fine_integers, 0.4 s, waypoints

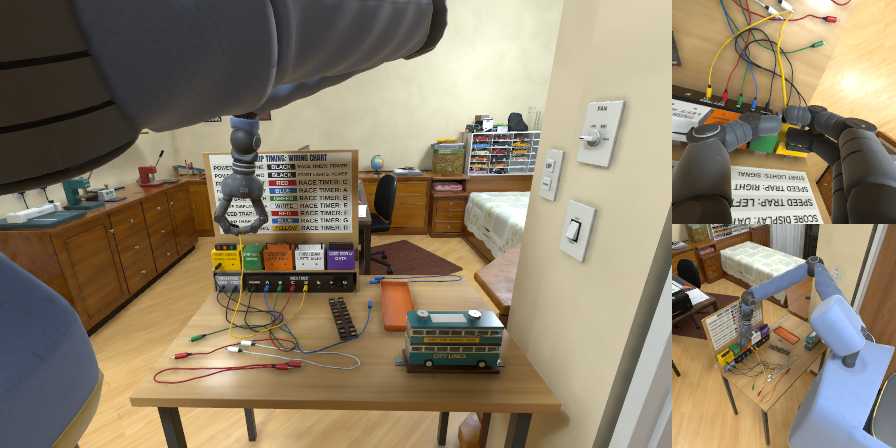R 737 -180 257, 4 18 -98, -20 97 17, 3, tips 0 -14 159, 15 9 160, -15 13 161. Base. Camera -122 -425 556, 95 -4 -31, -5 -100 -2
73719,-18007,25668,-2965,30599,2703,267,0,-1409,15921,1517,924,16030,-1517,1291,16093,0,0,0

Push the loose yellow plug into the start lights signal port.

77441,-11965,16304,118,30398,3114,0,0,-173,15160,1517,91,15514,-1517,135,15445,4,-1,-3
